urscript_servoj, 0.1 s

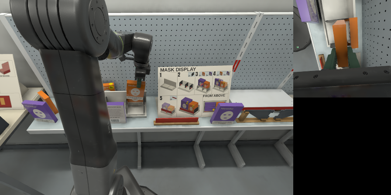R joints 43 25 82 9 67 -100, 396 -362 218, 19 2 -98, 80 -59 14, 24. Torso joints 385. Base. Head -36 42. Camera -102 -51 653, 60 -43 -67, -59 -81 0
servoj([0.7540, 0.4315, 1.4239, 0.1517, 1.1626, -1.7527])
rq_move(200)
set_torso([0.385])
set_base([0.000, 0.000, 0.0000])
set_head([-0.6289, 0.7391])

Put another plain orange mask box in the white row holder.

servoj([0.7538, 0.4387, 1.4308, 0.1541, 1.1512, -1.7638])
rq_move(255)
set_base([0.000, 0.000, 0.0004])
